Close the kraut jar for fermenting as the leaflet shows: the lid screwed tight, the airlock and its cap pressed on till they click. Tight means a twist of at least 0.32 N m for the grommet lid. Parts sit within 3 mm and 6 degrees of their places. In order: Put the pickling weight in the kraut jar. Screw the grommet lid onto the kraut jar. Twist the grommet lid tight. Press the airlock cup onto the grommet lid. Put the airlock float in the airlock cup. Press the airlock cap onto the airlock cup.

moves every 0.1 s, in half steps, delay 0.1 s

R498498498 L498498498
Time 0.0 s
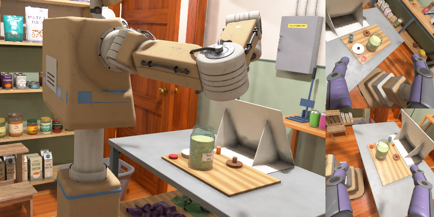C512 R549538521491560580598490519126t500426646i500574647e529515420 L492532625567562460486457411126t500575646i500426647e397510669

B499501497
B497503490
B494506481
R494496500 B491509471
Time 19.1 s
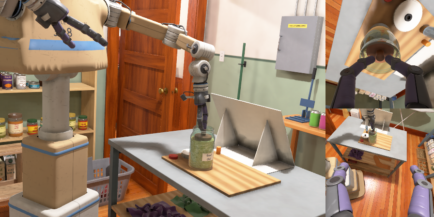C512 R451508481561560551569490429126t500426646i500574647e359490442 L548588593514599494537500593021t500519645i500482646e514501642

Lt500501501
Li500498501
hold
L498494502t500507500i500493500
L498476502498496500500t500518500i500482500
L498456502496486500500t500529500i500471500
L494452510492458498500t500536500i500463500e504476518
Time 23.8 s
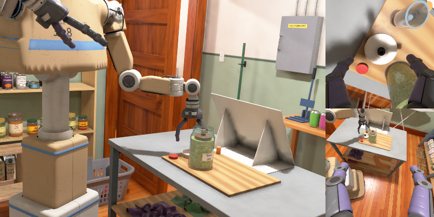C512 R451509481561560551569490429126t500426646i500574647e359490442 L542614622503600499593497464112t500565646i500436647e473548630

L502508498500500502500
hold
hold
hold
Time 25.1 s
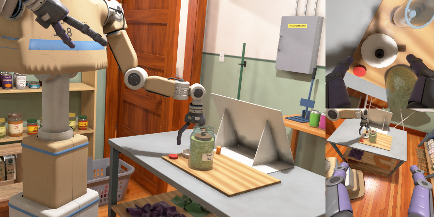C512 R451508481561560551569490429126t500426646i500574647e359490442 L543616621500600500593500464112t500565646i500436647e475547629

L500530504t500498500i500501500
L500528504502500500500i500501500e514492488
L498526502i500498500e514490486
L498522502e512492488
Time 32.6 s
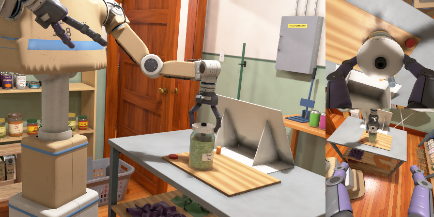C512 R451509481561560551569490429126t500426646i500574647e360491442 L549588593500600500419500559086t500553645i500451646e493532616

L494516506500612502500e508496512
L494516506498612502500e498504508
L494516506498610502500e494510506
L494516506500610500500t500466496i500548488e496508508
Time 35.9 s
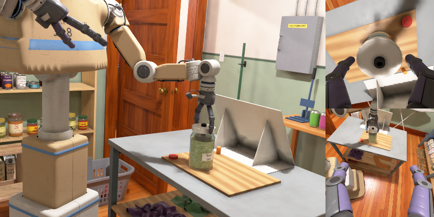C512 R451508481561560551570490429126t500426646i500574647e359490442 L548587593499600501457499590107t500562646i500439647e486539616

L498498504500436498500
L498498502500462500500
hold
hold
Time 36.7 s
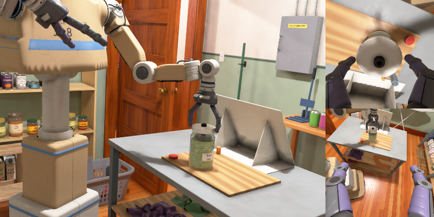C512 R451508481561560551570490429126t500426646i500574647e359490442 L548587593499600500419499558097t500557646i500443647e486539617

Lt500494500i500499500
Lt500499501i500512501
Lt500484501i500534497
Lt500470498i500555488
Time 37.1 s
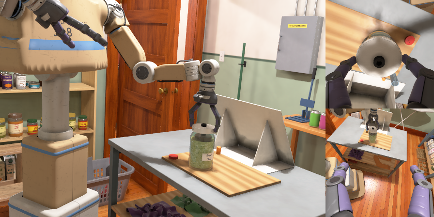C512 R451508481561560551569490429126t500426646i500574647e359490442 L548587593499600500419499558089t500553646i500447647e486539617

Lt500465496i500557485
L496504506t500461493i500558482
L496514506t500460493
L496518506500516500500
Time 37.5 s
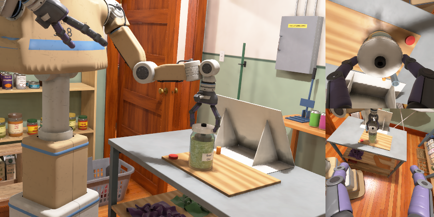C512 R451508481561560551569490429126t500426646i500574647e359490442 L548587592499600500419499558086t500552646i500449647e486539617

L496518506500542500500
L498518506500568500500
L498518506500586500500
L498518506500592502500
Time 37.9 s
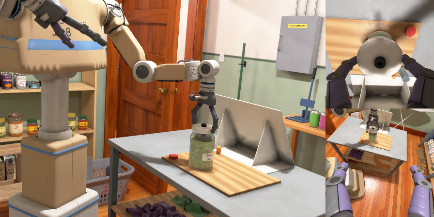C512 R450508481561560551569490429126t500426646i500574647e359490442 L548588593500600501443499582086t500552646i500449646e486539617

L498518506498596502500
L498518506498594502500
L498520504500596500500
L498522504500596500500
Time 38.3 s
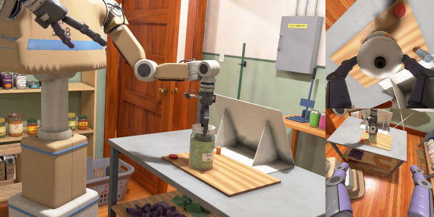C512 R450508481561560551569490429126t500426646i500574647e360491442 L548588593500600501509499600087t500552646i500449646e488537616

L498522504500594502500t500462494i500557483
L498522504500590502500i500556484
L498522504500584502500t500463495i500555485
L498522502500572502500t500464495i500554486
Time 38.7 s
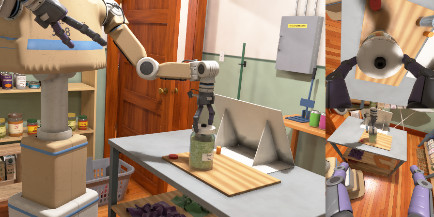C512 R450508481562560551569490429126t500426646i500574647e360491442 L548588593502600501573498569087t500552646i500449645e490535616

L498520502500560502500t500466496i500553487
L496520502500552502500i500552488
L496520502500550502500t500467496i500551488
L496520504500538502500i500550489
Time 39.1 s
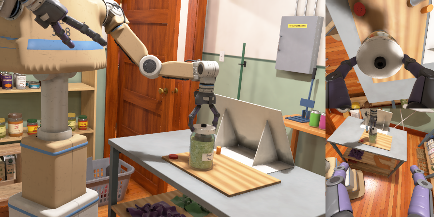C512 R451508481561560551569490429126t500426646i500574647e360491442 L548589593501600500593499536087t500552646i500449645e493533617

L496518504500522500500t500468497
hold
L496518502
hold
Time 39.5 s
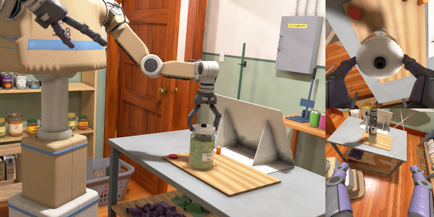C512 R451509481561560551569490429126t500426646i500574647e360491442 L548589593501600500596499529087t500552646i500449645e493533617

hold
L496520502500516500500
L498522504500526500500
hold
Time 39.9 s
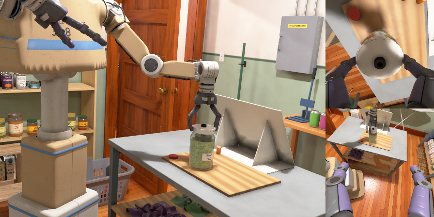C512 R450508481562560551569490429126t500426646i500574647e360491442 L548589593502600500597499524087t500552646i500449645e493533617

L498518504500510500500
hold
Lt500468496i500552489
L496518504502506500500
L498520504502516500500
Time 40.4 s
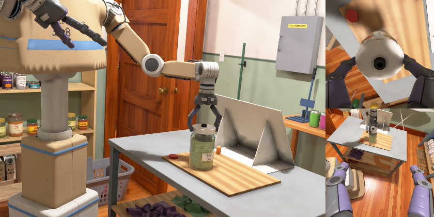C512 R450508481562560551569490429126t500426646i500574647e360491442 L549590593502600500598498520086t500552646i500449645e494532618

L498522504500524500500
L498522504500520502500
L496520502500512502500
L494518504
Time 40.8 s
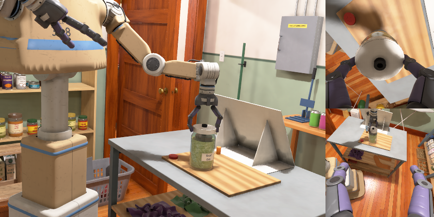C512 R451508481562560551569490429126t500426646i500574647e360491442 L549590593501600500600499510086t500552646i500449645e496531619

L494518504
hold
L494516504t500476499i500540495
L496506504500504500500t500492500i500514500
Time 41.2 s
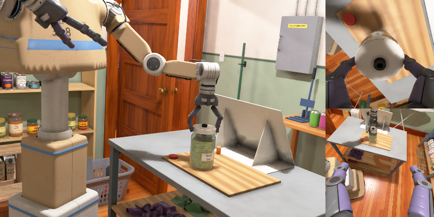C512 R451508481561560551569490429126t500426646i500574647e360491442 L549590593501600500600499509086t500552646i500449645e496531619

L498496504500502500500t500501500i500499500
L498496504t500503500i500497500
L498496502t500505500i500496500
L496496504t500514500i500489501
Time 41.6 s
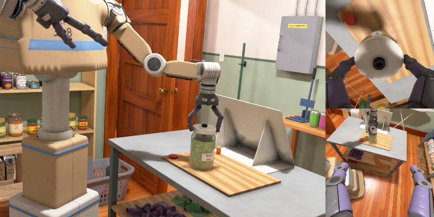C512 R451509481561560551569490429126t500426646i500574647e360491442 L550590593501600500600499509092t500554646i500445645e495531618

Lt500510500i500488501
Lt500506500i500493501
Li500500501
L498494502t500490501i500508501
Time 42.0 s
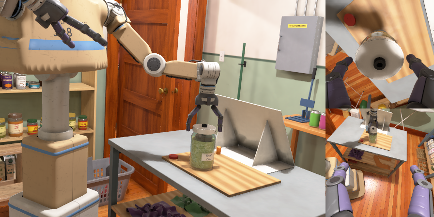C512 R451508481561560551569490429126t500426646i500574647e359490442 L549590593501600500600499509113t500564646i500435646e495531618

L498476502498496498500t500483500i500513500
L498456504498486496500t500488500i500512500e484504470
L496452508498458494500i500511500e470514466
L494458512498430490500t500503501i500509501
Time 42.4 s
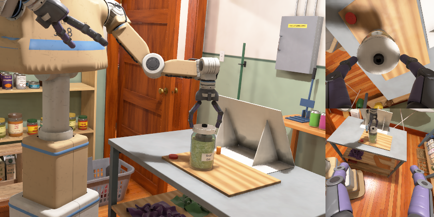C512 R451508481561560551570490429126t500426646i500574647e359490442 L550583593504600499597496522086t500550646i500447647e491533612

L496462518494412486500t500501501i500510501
L498466526492406486500t500497501i500512500
L498472534488402486500t500494499i500508499
L498478540486404486500t500489499i500510499
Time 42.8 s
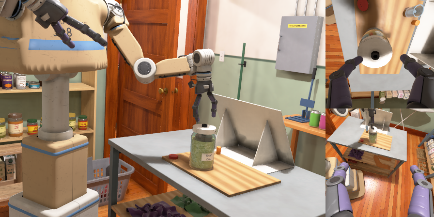C512 R451508481561560551570490429126t500426646i500574647e359490442 L549576598515599499561491579073t500549647i500459647e483538611

L500488542484406486500t500490499i500505500
L500496544480404486500t500492500i500505500
L500504546476406486500
L500510544474408486500t500496500
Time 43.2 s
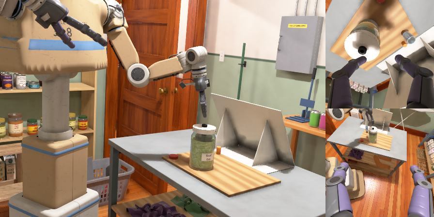C512 R451508481561560551570490429126t500426646i500574647e359490442 L550575606525597499496502600058t500539646i500465647e477544617

L500514542472406484500i500504499
L500516542470408484500t500484497i500524494
L500518542466408486500t500497500i500500501
L500520540464412486500i500496501
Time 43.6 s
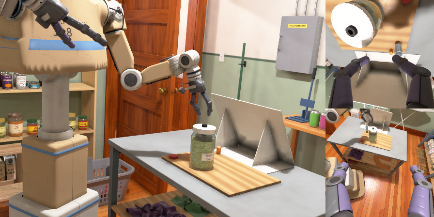C512 R451508481561560551570490429126t500426646i500574647e359490442 L550579615536593500436525572034t500528645i500478644e469550627

L500522538462412486500t500506501
L500522538460410484500
L500522538458412484500
L500524538454416484500
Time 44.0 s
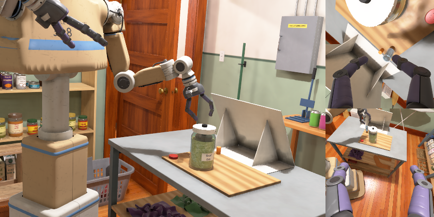C512 R451508481561560551570490429126t500426646i500574647e359490442 L551583622546589500412546511051t500534646i500467646e461553638

L500526536450416484500i500499500
L500526534450416484500e460506516
L502526534448418484500e462506498
L502528534446420484500e462506474
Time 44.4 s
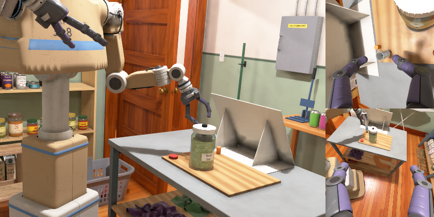C512 R451508481561560551569490429126t500426646i500574647e359490442 L551589629556583500432546443052t500534646i500466646e453554639

L502532532442422486500e466504448
L504532528442426486500e477500430
L504532520446432486500
L506528512454442488500
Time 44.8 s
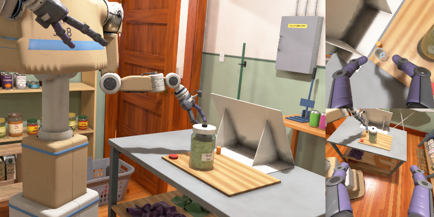C512 R451508481561560551569490429126t500426646i500574647e359490442 L553596635565576500478518404052t500534646i500466646e447554626

L504522506466458490500
L504516502476472494500
L502506500486486496500
hold
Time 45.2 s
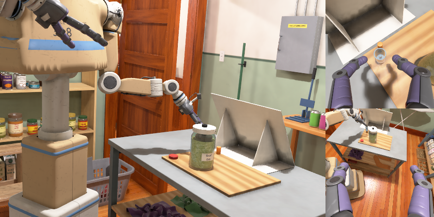C512 R451508481561560551569490429126t500426646i500574647e359490442 L554599635568573501501501400052t500534646i500466646e448553620

L498498502
hold
L500502502i500501500
L508518502t500495499i500507499
L514536504500500502500t500499500i500501500
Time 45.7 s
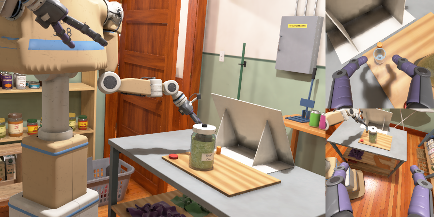C512 R451508481561560551569490429126t500426646i500574647e359490442 L554600635569573500501500400051t500534646i500467646e448553619

L514538504t500493499i500509498
L512536504t500501501i500498501
L510528504
L508526502i500496501
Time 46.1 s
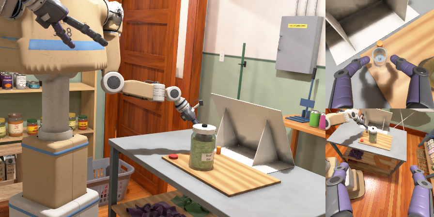C512 R451508481561560551569490429126t500426646i500574647e359490442 L557607635568573501501500400041t500530645i500472645e451553620

L508524502t500501500
L508522502
L504512502
hold
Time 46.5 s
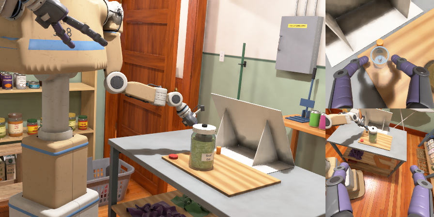C512 R451508481561560551569490429126t500426646i500574647e359490442 L559613635568573501501500400047t500532646i500468647e454553622

hold
L498498502t500494500i500506500
Lt500488500i500512500
Lt500488500i500512500
Lt500488500i500512500
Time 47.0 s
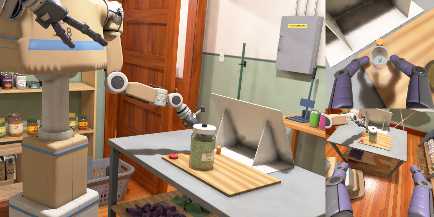C512 R451508481561560551569490429126t500426646i500574647e359490442 L559614635568573501501500400033t500525646i500475647e455553622

Lt500494498i500509497
Lt500481492i500528487
Lt500470483i500544473
Lt500467482i500546471
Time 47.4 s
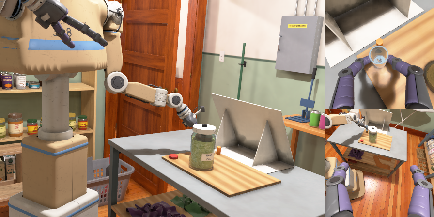C512 R451509481561560551569490429126t500426646i500574647e359490442 L559614635568573501501500400027t500522646i500478646e455553622

L500494502t500466481i500547470
L500474502t500467482
L498450502
L496426494500504502500
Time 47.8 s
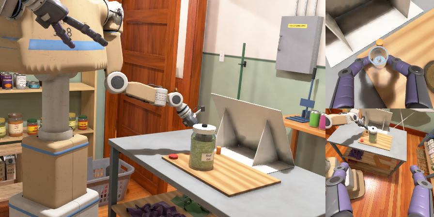C512 R451508481561560551569490429126t500426646i500574647e359490442 L559610635568573501501500400026t500520645i500478646e454553621

L494408482500510502500
L492398468500516500500
L488398458502520500500
L486404452508526500500
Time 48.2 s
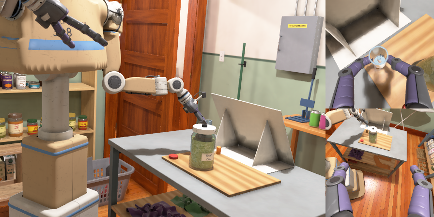C512 R451508481561560551570490429126t500426646i500574647e359490442 L558594631568574496495500400026t500520645i500478646e452553618

L486416452514530500500
L486422448514528500500
L485426438508524500500
L479438424496516502500
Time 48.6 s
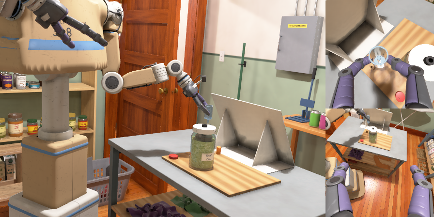C512 R451509481561560551570490429126t500426646i500574647e359490442 L555574619566574489474509404026t500520645i500478646e453554625

L475450410484508504500
L475476408484508504500
L477498418490510502500
L482516442494508500500
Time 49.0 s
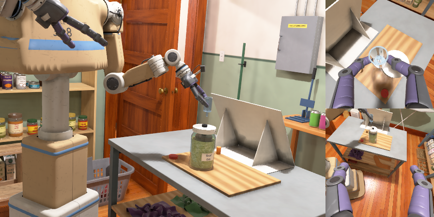C512 R451509481561560551569490429126t500426646i500574647e359490442 L550566600564574479467501406026t500520645i500478646e455554629

L490522470498506500500
L494516486498504500500
hold
hold
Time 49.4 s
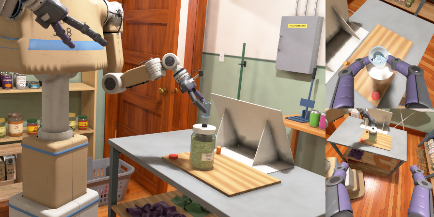C512 R451508481561560551569490429126t500426646i500574647e359490442 L548570593563574476464500407026t500520645i500478646e453554627

hold
hold
hold
L498502504
L498506502502500500500
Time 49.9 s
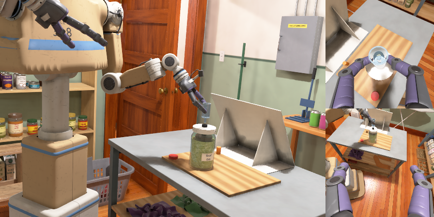C512 R451508481561560551569490429126t500426646i500574647e359490442 L548570593563574475464500407026t500520645i500478646e452554626

L498510502
L500512504e500500508
L498516504
L498518504
